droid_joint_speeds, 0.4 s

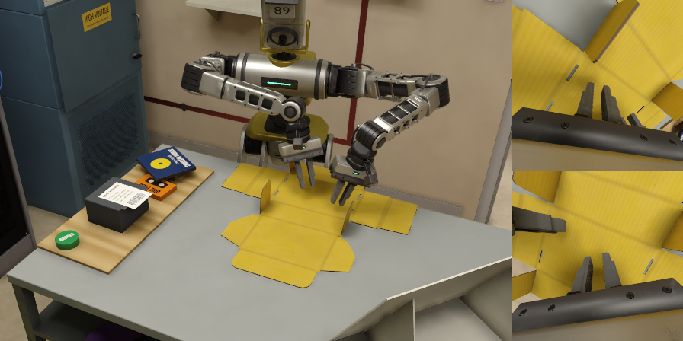R joints 108 -2 -101 84 -84 64 64, 440 144 50, 24 27 -93, 40 -90 -16, 18. L joints 115 54 -116 94 -63 71 47, 481 235 37, 5 -31 -95, 24 -92 31, 14. Torso joints 279. Camera 1773 284 933, -83 -18 -54, -22 98 1

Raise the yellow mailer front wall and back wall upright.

[0.12, -0.25, -0.04, 0.25, -0.35, -0.25, -0.27, 0.66, 0.21, -0.33, -0.31, -0.03, -0.33, -0.27, 2.02, 0.67, 0.002]
